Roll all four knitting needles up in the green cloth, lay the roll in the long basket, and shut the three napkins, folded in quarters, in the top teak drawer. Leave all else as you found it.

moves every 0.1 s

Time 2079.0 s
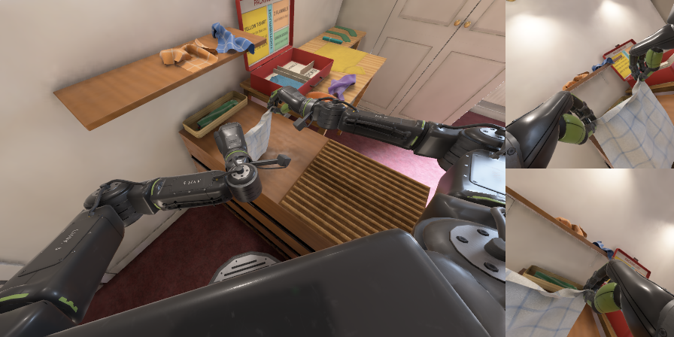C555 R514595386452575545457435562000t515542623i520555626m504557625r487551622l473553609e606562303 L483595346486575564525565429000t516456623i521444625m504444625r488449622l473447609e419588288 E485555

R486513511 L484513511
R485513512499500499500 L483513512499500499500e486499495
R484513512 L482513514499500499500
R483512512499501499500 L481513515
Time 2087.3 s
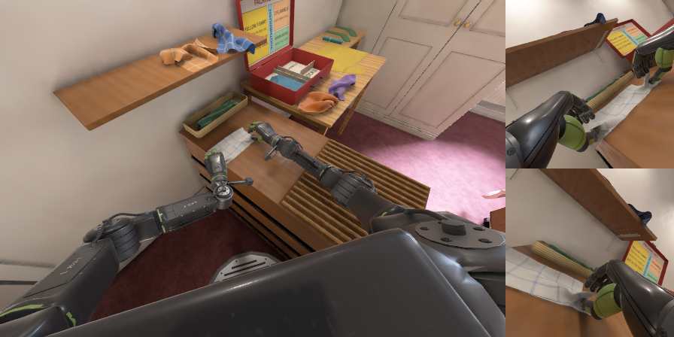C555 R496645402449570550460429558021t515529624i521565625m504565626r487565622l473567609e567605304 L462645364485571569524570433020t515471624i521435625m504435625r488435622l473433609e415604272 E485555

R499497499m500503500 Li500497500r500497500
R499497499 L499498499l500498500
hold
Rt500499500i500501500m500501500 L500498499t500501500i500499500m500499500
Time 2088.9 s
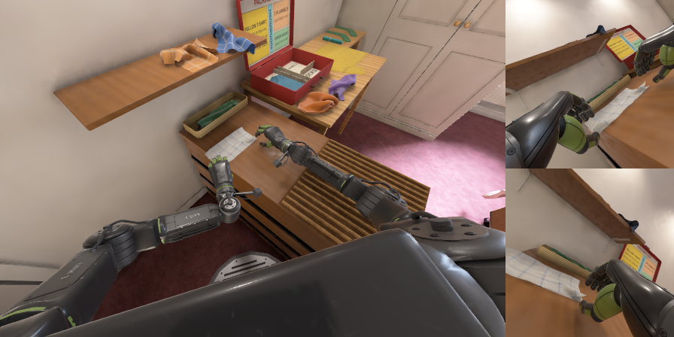C555 R505641391449570550459429558029t515525624i521569625m504569626r487570622l473572609e582605295 L469641352485571569524570433029t515475624i521431625m504431625r487430622l473429609e414606269 E485555

R507490490 L506490489500500501500
R505493492 L504493492
L501496496
R500498499 L500498498
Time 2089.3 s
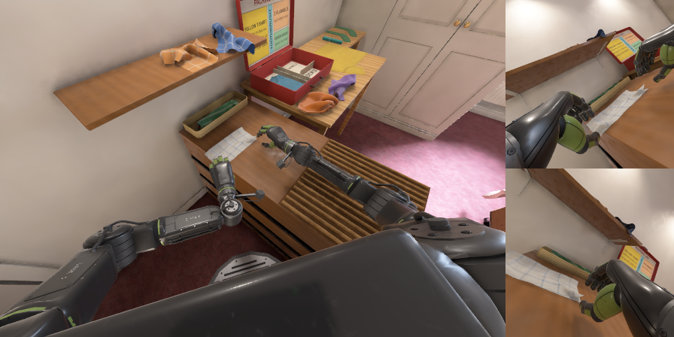C555 R508638388449570549459429558029t515525624i521569625m504569626r487570622l473572609e586604293 L471638348484571569524570433029t515475624i521431625m504431625r487430622l473429609e414607269 E485555

hold
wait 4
R500499500
hold
R500498499
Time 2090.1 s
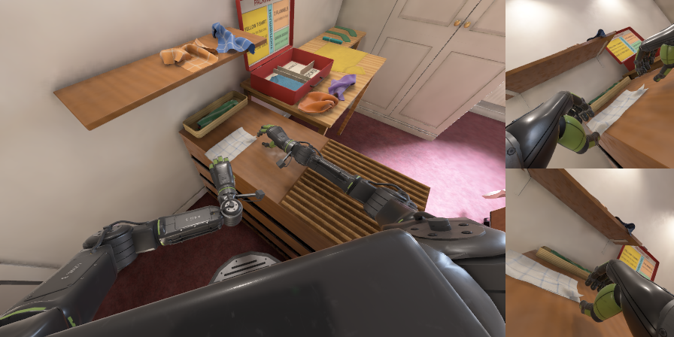C555 R508638389449570549459429558029t515525624i521569625m504569626r487570622l473572609e586604293 L471638348484571569524570433029t515475624i521431625m504431625r487430622l473429609e414607269 E485555

hold
hold
R499496499 L499496499
R499490499e499493499 L499490499e500491501
R500483499e498485499 L499483499e500482501
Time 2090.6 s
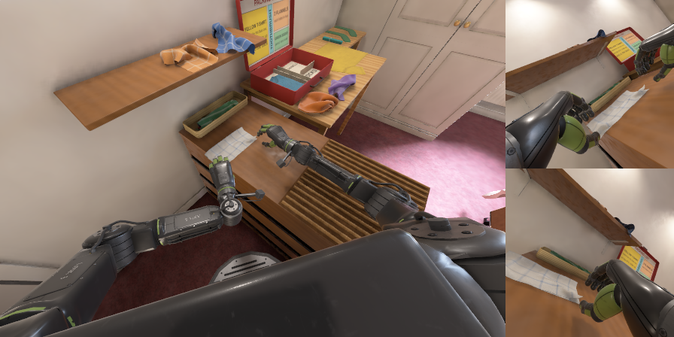C555 R508637388449570549459429558029t515525624i521569625m504569626r487570622l473572609e586603293 L470637348484571569524570433029t515475624i521431625m504431625r487430622l473429609e414605269 E485555

R500476499e500479500 L500476499e500478500
R499474499e502477501 L500474499e500479500
R499474499e502477501 L499475499e499479500
R499477499e500479501 L499477499e500479500
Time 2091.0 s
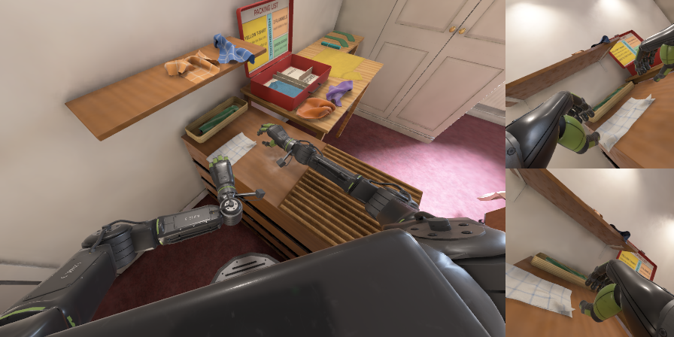C555 R513636389448570549459429558029t515525624i521569625m504569626r487570622l473572609e592604293 L475636348484571569524570433029t515475624i521431625m504431625r487430622l473429609e419606269 E485555

R499479499e499480500 L499479499e500479500
R499478499e500479500 L500478499e500479500
R500478499e500479500 L499478499e500479500
R500478499e500479500 L499479499e500479500
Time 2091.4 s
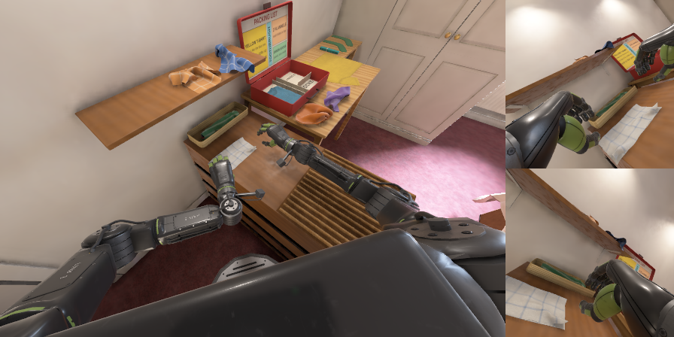C555 R511636388448570549459429558029t515525624i521569625m504569626r487570622l473572609e590603293 L474636348484571569524570433029t515475624i521431625m504431625r487430622l473429609e417606269 E485555

R499478498e500480500 L499479499e500479500
R499479498e499480500 L500479499e501480500
R500481499e498481500 L500481499e501480500
R500486499e496484499 L500487499e502482500
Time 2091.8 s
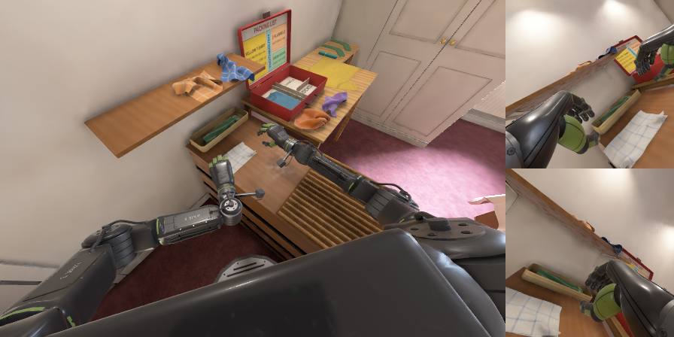C555 R510636392448570549459429557029t515525624i521569625m504569626r487570622l473572609e590603297 L473636351483571569525570433029t515475624i521431625m504431625r487430622l473429609e417605272 E485555

R499493499 L499493499
L499498498
hold
hold
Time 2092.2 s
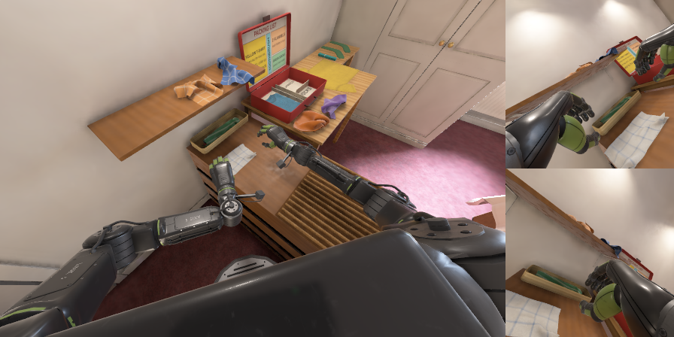C555 R510638390448570549459429558029t515525624i521569625m504569626r487570622l473572609e588605294 L472638350484571569524570433029t515475624i521431625m504431625r487430622l473429609e416606270 E485555

hold
E501499
E511485
E528461
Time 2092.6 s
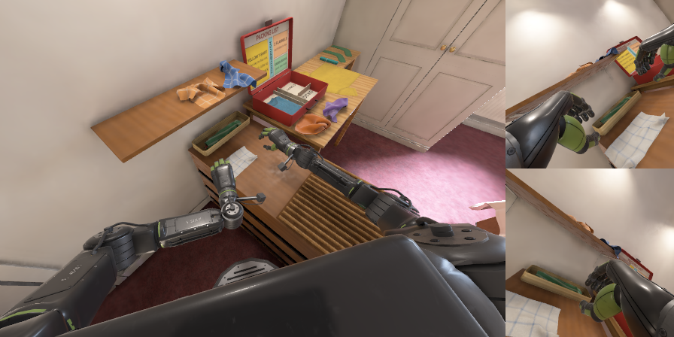C554 R511638390449570550460429558029t515525624i521569625m504569626r487570622l473572609e589605293 L474638350485571569523570433029t515475624i521431625m504431625r487430622l473429609e416606271 E486553

E543439
E546435
E534452
hold
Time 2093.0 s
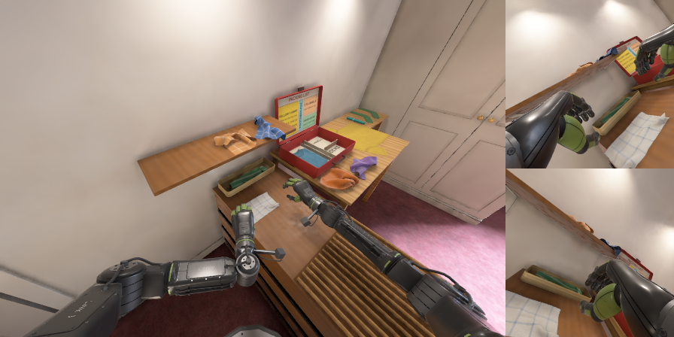C540 R539644380458570558470429564029t515525624i521569625m504569626r487570622l473572609e598610272 L495644347497571571511570430029t515475624i521431625m504431625r487430622l473429609e425612280 E496539

hold
hold
hold
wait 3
B507504500
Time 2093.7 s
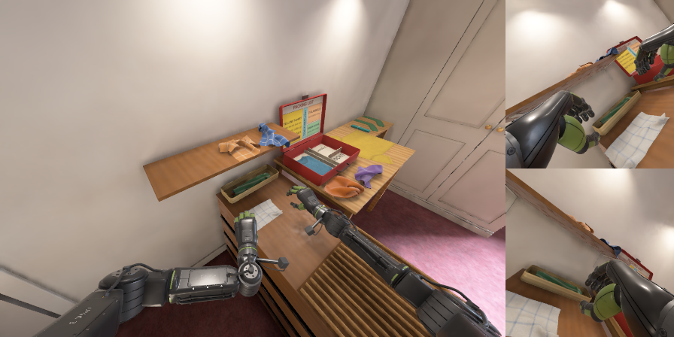C538 R543644379460570559472429565029t515525624i521569625m504569626r487570622l473572609e599611269 L498644347499571571510570430029t515475624i521431625m504431625r487430622l473429609e426613281 E497538

B519511499
B531518499
B535521499
B531519499
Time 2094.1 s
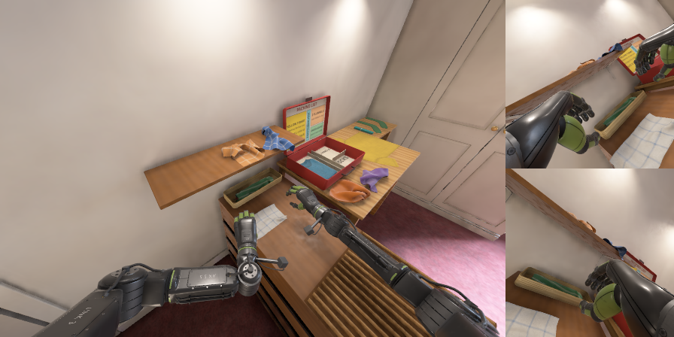C538 R541646380460570559473429565029t515525624i521569625m504569626r487570622l473572609e596613270 L496647349499571571509570430029t515475624i521431625m504431625r487430622l473429609e423615284 E497538

B520512499
L504496494501500500500
hold
hold
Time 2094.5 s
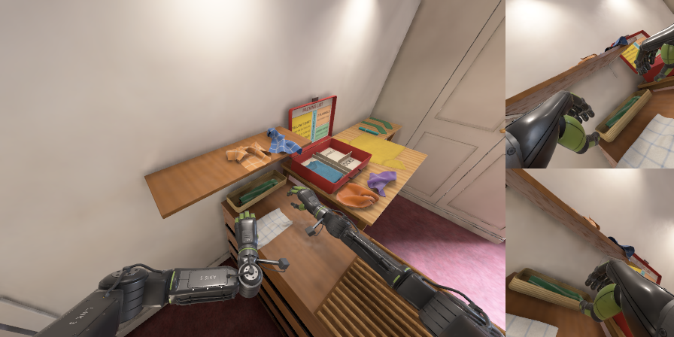C538 R543647375460570559472430565029t515525624i521569625m504569626r487570622l473572609e601614264 L498647344499571571510570430029t515475624i521431625m504431625r487430622l473429609e427616277 E497538

L500499500
hold
hold
hold
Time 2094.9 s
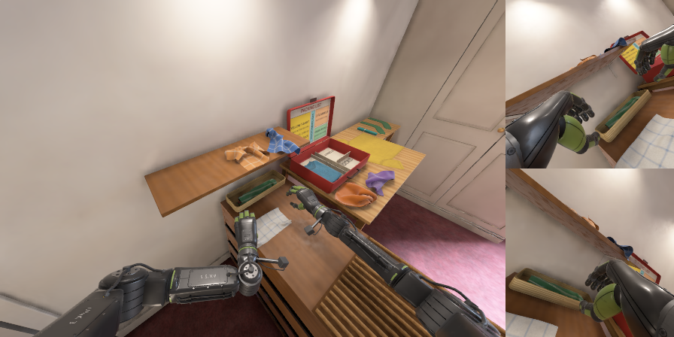C538 R542646379460570559472429565029t515525624i521569625m504569626r487570622l473572609e599613269 L497646347499571571510570430029t515475624i521431625m504431625r487430622l473429609e426615281 E497538

hold
hold
hold
R499490501500501500500 L501490502
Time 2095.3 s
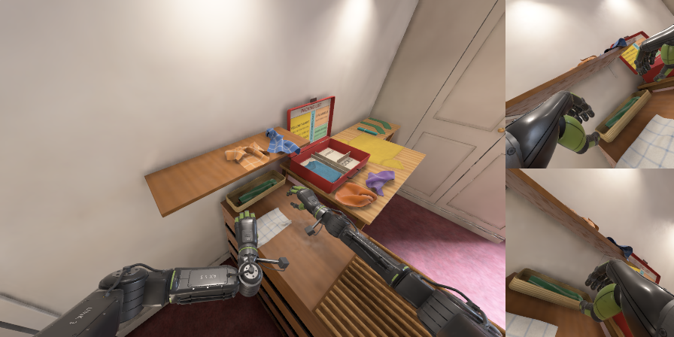C538 R543646378460570559472429565029t515525624i521569625m504569626r487570622l473572609e599613268 L498646347499571571510571430029t515475624i521431625m504431625r487430622l473429609e426615281 E497538

R499480502500502500500 L502480504500499500500t501500500
R500473502499503500500 L504472505
R501470501499504499500 L505467505500498499500e505491511
R501465502499504499500 L506464506e507489513
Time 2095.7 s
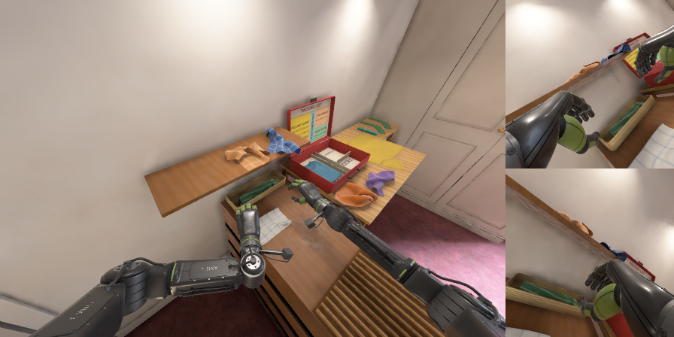C538 R545636380463571560476430567029t515525624i521569625m504569626r487570622l473572609e605608269 L502636350499571571511570430029t515475624i521431625m504431625r487430622l473429609e429612285 E497538

R500464503499504500500 L506463506501498500500r500501500e508489513
R500463504499504500500 L506464507501498500500t500499500i500501500e509489513
R500464504499504500500 L506464507t499500500i500499500e510488513
R500465504 L505467507500498499500t500499500i500501500
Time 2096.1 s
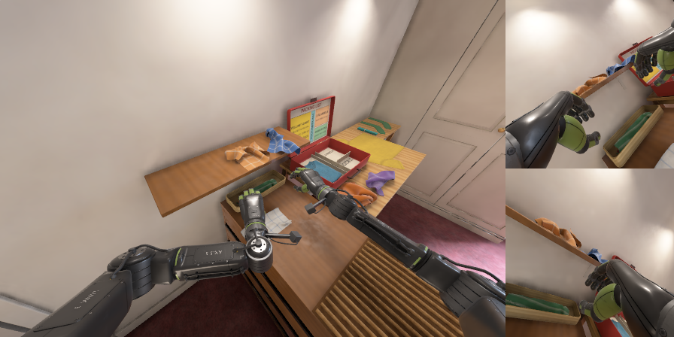C538 R544621382467572561479431569029t515525624i521569625m504569626r487570622l473572609e608599273 L502620353496570571513571431028t515475624i521431625m504431625r487431622l473429609e431607290 E497538

R499466504499501499500 L504470508t500501500i500500501l499501500
R499467505499501499500 L503474510t500499500i500501500
R498468507498501499500 L501476511501499500500t500501500l500501500
R496468509498500499500 L499477515501498499500t500499500i500502499
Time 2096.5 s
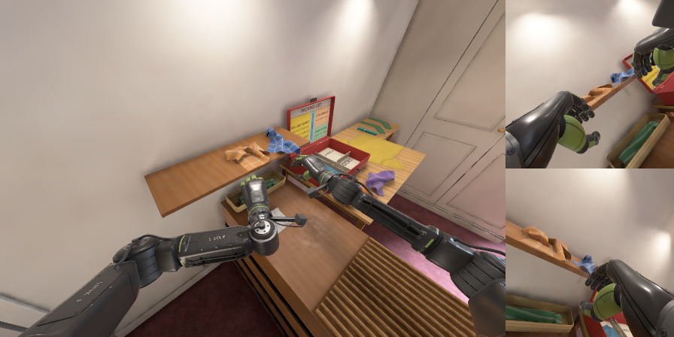C538 R544607385468573560480433571029t515525624i521569625m504569626r487570622l473572609e611589279 L504609357495570571515571431028t515474624i521432625m504431625r487431622l472429609e434603293 E497538

R494467511498500499500 L497478518500498499500t500501500i500501500r500501500e505486510
R494468513497500499500 L496479520500498499500t500499500e503485510
R493470513 L495480520e502487509
R493472512498500499500 L494482519501499499500e501489507
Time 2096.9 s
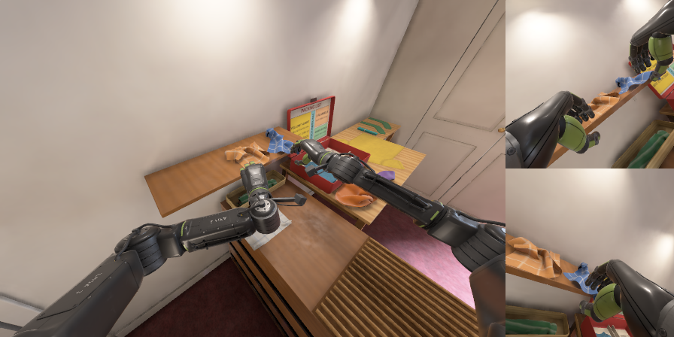C538 R544596390470576558479436574029t515525624i521569625m504569626r487570622l473572609e612579286 L505602365495570571517570431027t515474624i521433625m504431625r488432622l473430609e437598298 E497538

R493474510498500499500 L495483517501499499500t500501500l500501500e501490506
R495478509498500500500 L496486513t500499500i500501500e502491505
R496484506498500500500 L496490509
R497490503 L497494505
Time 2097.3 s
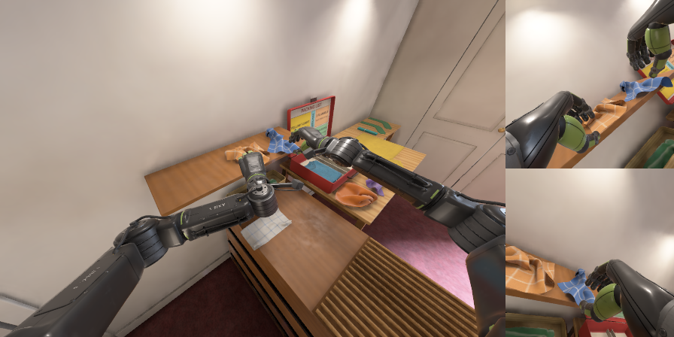C538 R542586395470578555479438576029t515525624i521569625m504569626r487570622l473572609e610571291 L504595373495570571518571432026t515473624i521434625m504431625r488432622l473430609e437594300 E497538

Lm500501500
Li500499500m500502500
Lt500501500
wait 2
R498499498
hold
